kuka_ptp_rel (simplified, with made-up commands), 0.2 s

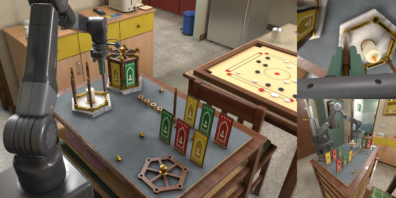R joints -41 47 69 0 64 91, 543 339 168, 0 0 -100, -77 -64 0, 11. Torso joints 505. Base. Camera -136 -717 830, 57 61 -55, 74 -68 0

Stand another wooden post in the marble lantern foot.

PTP_REL {A1 -0.04, A2 0.67, A3 0.61, A4 0.00, A5 -1.29, A6 0.04}
GRIP(0.0)
